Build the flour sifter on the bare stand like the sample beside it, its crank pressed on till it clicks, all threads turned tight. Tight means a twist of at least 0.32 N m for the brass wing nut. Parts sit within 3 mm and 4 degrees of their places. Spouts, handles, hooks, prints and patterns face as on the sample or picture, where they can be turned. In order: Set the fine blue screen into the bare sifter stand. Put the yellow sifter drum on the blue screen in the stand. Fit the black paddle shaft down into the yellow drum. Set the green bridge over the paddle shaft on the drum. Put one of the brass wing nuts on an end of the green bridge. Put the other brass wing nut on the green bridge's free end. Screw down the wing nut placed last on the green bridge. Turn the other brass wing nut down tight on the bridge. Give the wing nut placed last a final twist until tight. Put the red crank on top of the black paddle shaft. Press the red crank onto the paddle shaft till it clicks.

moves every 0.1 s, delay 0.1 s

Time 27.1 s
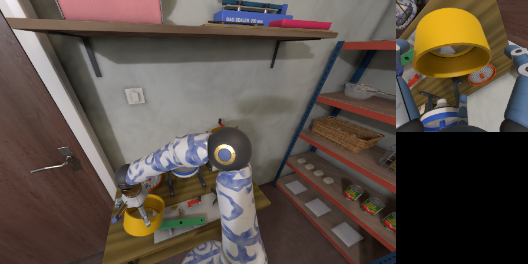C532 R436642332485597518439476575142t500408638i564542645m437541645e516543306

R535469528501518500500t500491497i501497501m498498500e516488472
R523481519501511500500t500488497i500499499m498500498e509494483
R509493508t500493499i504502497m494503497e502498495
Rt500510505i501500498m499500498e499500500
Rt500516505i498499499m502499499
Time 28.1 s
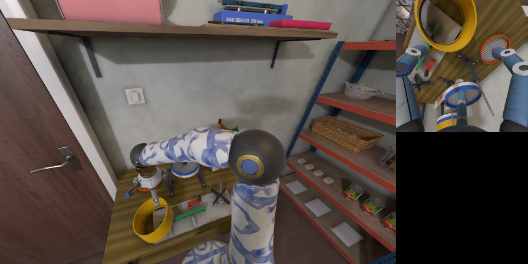C532 R449630342490597522458476587116t500429647i555531647m445532647e523539295

Rt500505500i496498500m504497500
Rt500505500i496497500m504497500
Rt500505500i496497500m504497500
Rt500505500i496497500m505498500
Rt500505500i496498500m505498500
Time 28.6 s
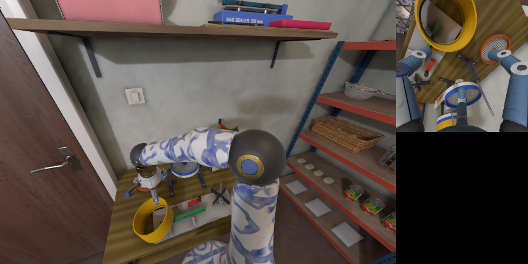C532 R449630342490597522458476587102t500436647i549528647m451528647e523539295

Rt500505500i495498500m505498500
Rt500505500i495498500m504497500
Rt500505500i496498500m504497500
Rt500505500i496497500m504497500
Rt500504500i496497500m504498500
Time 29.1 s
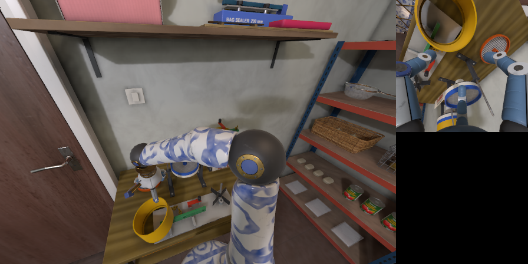C532 R449630342490597522458476587086t500445647i542525647m458524647e523539295

Rt500504500i496497500m504498500
Rt500505500i496498500m504498500
Rt500505500i496498500m504498500
Rt500505500i496498500m504498500
Rt500505500i496498500m504497500
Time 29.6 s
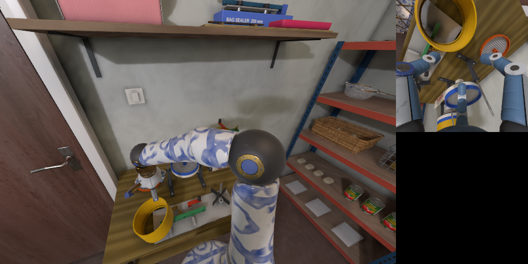C532 R449630342490597522458476587072t500452647i536521647m463521647e523539295

Rt500505500i496498500m504497500
Rt500505500i496497500m504497500
Rt500505500i496497500m505498500
Rt500505500i495497500m505498500
Rt500505500i495498500m505498500
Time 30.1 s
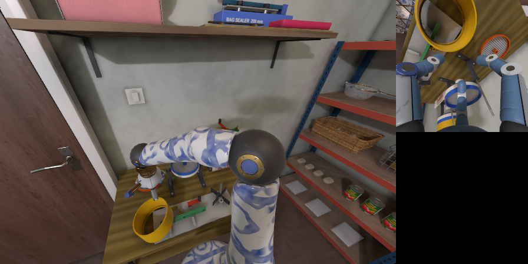C532 R449630342490597522458476587060t500459647i531518647m469518647e523539295

Rt500505500i495498500m504497500
Rt500505500i495498500m504497500
Rt500505500i496497500m504497500
Rt500505500i496497500m504498500
Rt500505500i496497500m505498500
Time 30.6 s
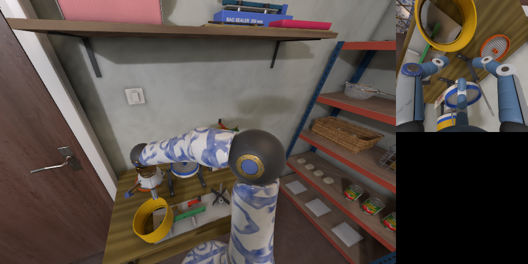C532 R449630342490597522458476587043t500468647i524514647m476514647e523539295

Rt500505500i495497500m505498500
Rt500505500i495498500m504497500
Rt500505500i495497500m504497500
Rt500505500i495497500m504497500
Rt500505500i495497500m505497500
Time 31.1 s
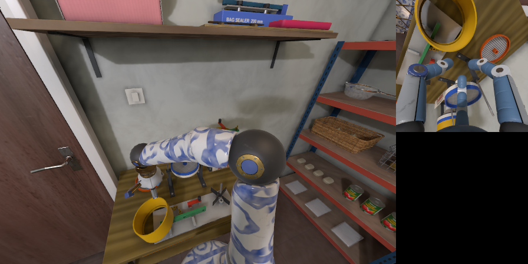C532 R449630342490597522458476587027t500476647i517510647m482510647e523539295

Rt500505500i495497500m505497500
Rt500505500i495497500m505497500
Rt500505500i495497500m505497500
Rt500505500i495497500m505497500
Rt500505500i495497500m505497500
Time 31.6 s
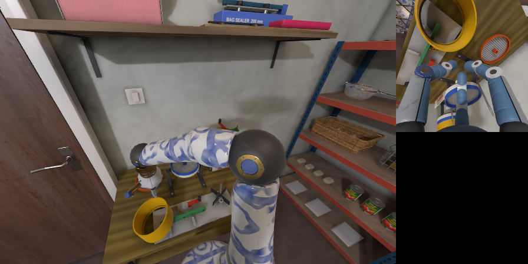C532 R449630342490597522458476587013t500483647i511506647m488507647e523539295

Rt500505500i495497500m505497500
Rt500505500i496497499m505497499
Rt500499500i504503499m497502499
Rt500492500i510506499m492505499
Rt500489499i516510501m491506499
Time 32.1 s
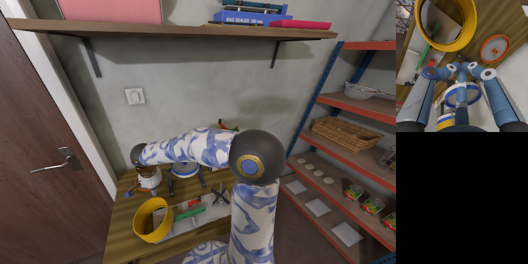C532 R449630342490597522458476587004t500488647i508504647m492504647e523539295

Rt500489499i516510500m486509500
Rt500487500i515509500m485509500
Rt500484500i515509499m483510500
Rt500482501i516509500m481511501
Rt500480501i517510500m481511501
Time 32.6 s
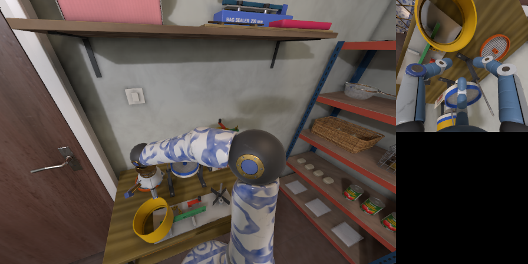C532 R449630342490597522458476587052t500467646i531518647m471517646e523539295

Rt500479500i517510500m482510500
Rt500479500i517509500m483510500
Rt500483499i516509499m484509499
R500500499t500482499i515509499m484509499
R499502498t500482500i512507500m488507500
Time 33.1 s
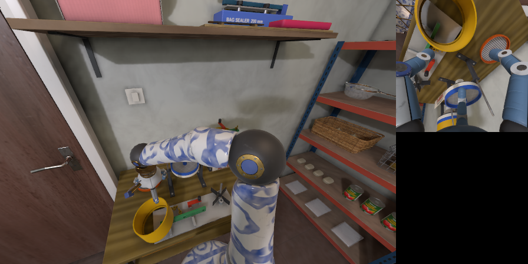C532 R449630342490597522458476587113t500436647i556532647m444532647e523539295

R498503498499501499500t500485499i515509498m485509498
R497504498499501498500t500485496i516509495m484510495
R496505497499501497500t500484492i517510491m483510491
R496506496498501497500t500481488i517510488m483509488
R496506495498501496500t500481486i517510487m483510487
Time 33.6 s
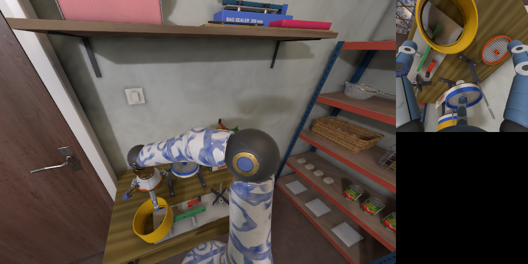C532 R448632341493598521458478588142t500408641i580546641m420546641e521540299

R496507496498502495500t500486488i513508489m487508489
R495508495498502495500i508504494
R495509495497502494500
R495509495497503493500
R495510495497503492500
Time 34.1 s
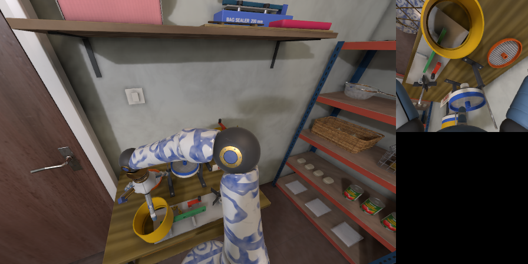C532 R446636338504599517460486591142t500392627i596555629m407554630e515544307

R494511494497503492500
R494511495497503492500
R495512495497503493500
R495512495497502493500
R496512495498502493500
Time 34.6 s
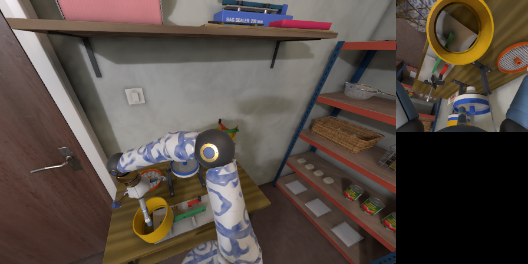C532 R443642335518598511464497593142t500392627i596555629m407554630e505551315

R495512495498502494500
R496512495499501496500
R497512496
R497512496
R497512496
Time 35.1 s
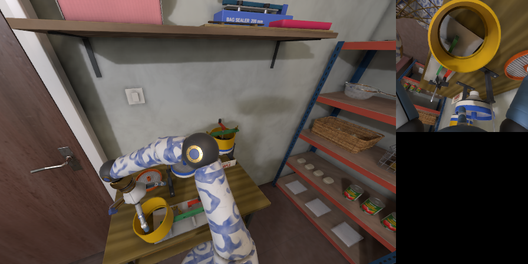C532 R442648333526596508465501594142t500392627i596555629m407554630e499555318

R497512497e496507507
R498512498
R498511498
R498510498
R499509498
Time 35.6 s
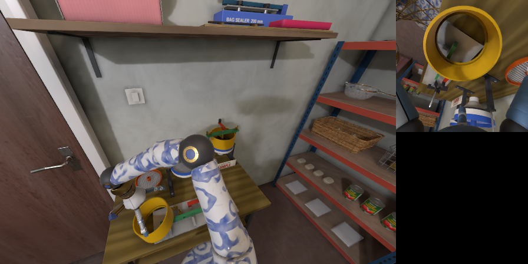C532 R440654331526596508465501594142t500392627i596555629m407554630e497558320

R500509499
R500508499
R500507500
R500506500
R500506500
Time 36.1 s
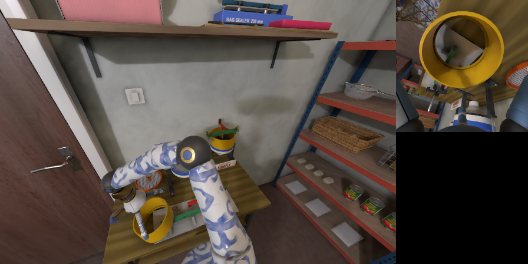C532 R440659331526596508465501594142t500392627i596555629m407554630e495560321

R500505500
R500504500500501500500
hold
R500501500
hold
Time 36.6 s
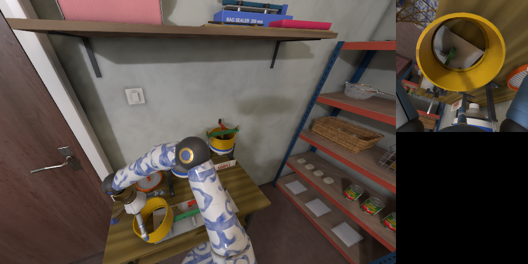C532 R440661331526596508466501594142t500392627i596555629m407554630e495561322

hold
hold
R503508501
R506517502
R507520502499500500500
R505517501
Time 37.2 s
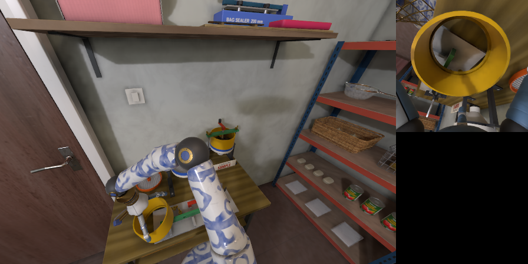C532 R441666331526596508466502594142t500392627i596555629m407554630e494562323

R504514500
R503510500
R502505500
hold
hold
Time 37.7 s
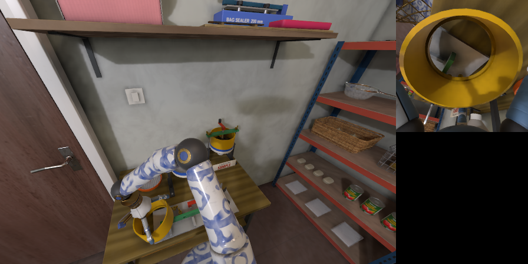C532 R443671331526596507466502594142t500392627i596555629m407554630e494564325

Rt500503503i497499502m503498502
Rt500506505i495497504m505497504
Rm505497503
Rt500505505i495498503m504497503
Rt500505504i496498502m504497503
Rt500505504i496498502m504497503
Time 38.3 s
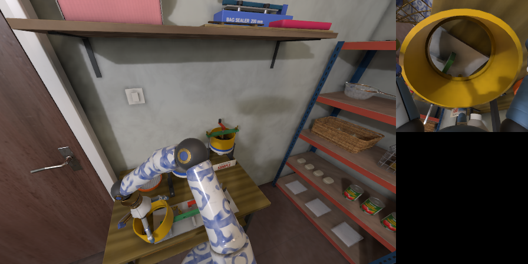C532 R443671331526596507466502594142t500399634i589551634m413550635e494564325

Rt500506504i496498503
Ri496497504m505497504
Rt500504503i496498503
Rt500498499i495497504m499501499
Rt500502501i494497504m504498503
Rt500510505i486492508m515491508
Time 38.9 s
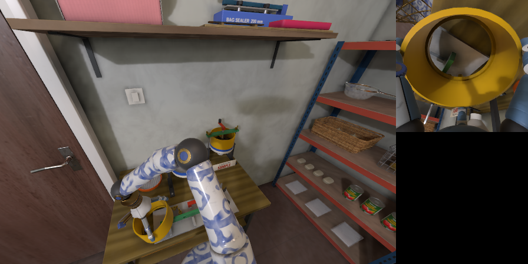C532 R443671331526596507466502594142t500403637i583548638m416549637e494564325

Rt500518508i478487510m526485512
Rt500519508i475486510m528484511
Rt500517507
Ri477487509
Rm525485510
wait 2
R501490500e505497499
R501480499e509491496
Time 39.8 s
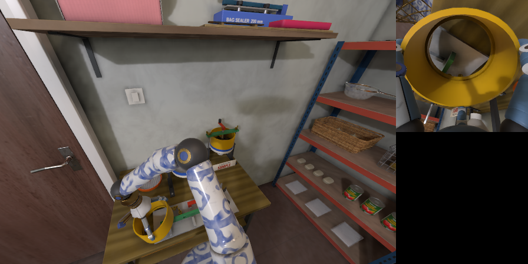C532 R443670331526596507466502594142t500407639i580546639m419546639e495563324

R503475497e511487492
R505476494500500501500e512485490
R511470493500500503500t499517507i478488509m525484510e521478485
R517461492499500504500e530472478
R524455497499501505500e538469472
